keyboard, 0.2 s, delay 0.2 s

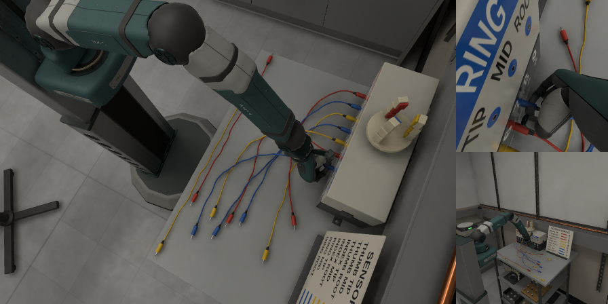R 175 908 241, 74 62 27, -35 70 -63, 1, tips 17 34 107, 18 55 110, 7 45 62. Base. Camera 945, -13 94 31, 99 13 0

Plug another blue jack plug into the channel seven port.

> a3 w2 x1 thumb -1 -5 5 index -1 4 5
